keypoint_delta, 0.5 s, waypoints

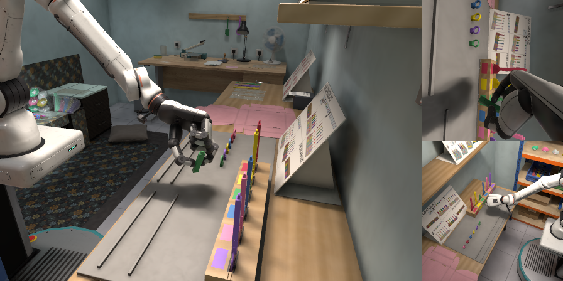R -22 398 698, 24 68 -69, 94 2 35, 2, tips 25 49 155, 26 80 157, 9 64 89, -14 61 79, -31 59 72. Base. Camera 1315, 1 42 91, 100 -3 0

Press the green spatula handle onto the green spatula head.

R521501464608420502593415510t501512495i502488493m500500500r500500500l501500500 B500500500
